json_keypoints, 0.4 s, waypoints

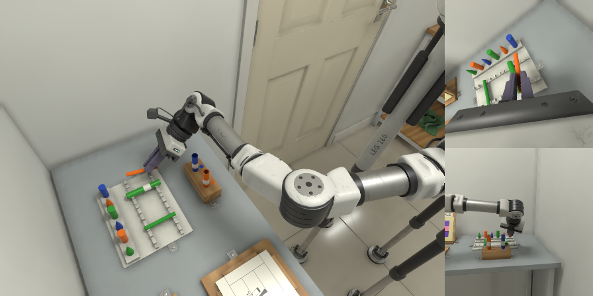R 610 -613 79, 71 -22 -67, -49 -83 -24, 9. Base. Camera 865 -164 739, -51 -39 -76, -65 76 5
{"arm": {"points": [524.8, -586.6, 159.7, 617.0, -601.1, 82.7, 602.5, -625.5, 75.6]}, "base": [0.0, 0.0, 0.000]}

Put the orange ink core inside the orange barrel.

{"arm": {"points": [503.8, -548.4, 197.0, 593.2, -572.1, 119.8, 578.6, -575.4, 106.5]}, "base": [-0.1, 0.0, 0.000]}
